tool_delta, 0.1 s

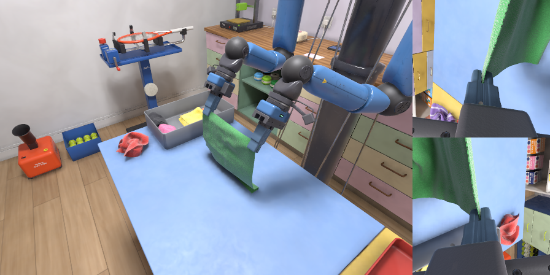R -7 408 664, -44 82 -37, -63 -58 -52, 2. L 120 408 477, -46 82 -34, 67 57 48, 2. Base. Camera 607, -2 62 79, 100 3 0

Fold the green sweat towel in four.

R501497477499500499498 L500503478501499499498 B500500500
